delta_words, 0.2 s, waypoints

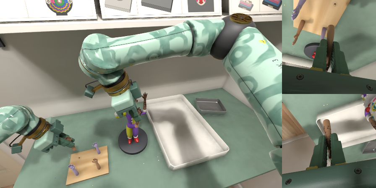R -13 292 270, 35 93 7, -15 -2 99, 9. L -286 462 279, 42 89 17, -39 1 92, 10. Base. Camera 599, 0 61 79, 100 0 0

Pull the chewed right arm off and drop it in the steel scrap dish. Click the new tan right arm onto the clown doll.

R right 53 up 6 away 7 tipnear 1 cw 10 tipleft 4 close 8 L right 10 up 25 near 1 cw 1 close 10 B500500500
